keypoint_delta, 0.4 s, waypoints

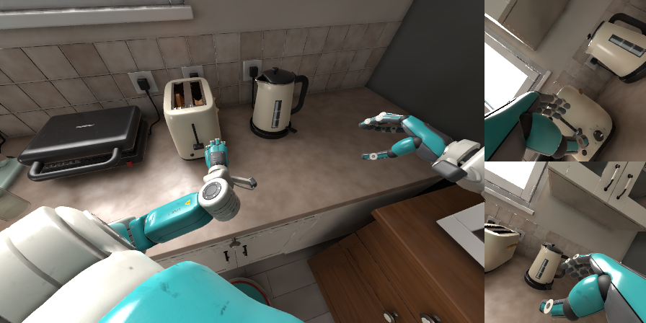R 216 190 209, -52 71 47, 9 -50 86, 45, tips 10 3 82, 14 58 83, 3 58 83, -8 59 80, -18 57 72. L -54 315 289, -11 73 68, 10 68 -72, 38, tips 10 -7 82, 14 -54 83, 3 -55 83, -9 -55 81, -18 -56 73. Camera 452, 0 76 65, 100 0 0

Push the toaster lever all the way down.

done
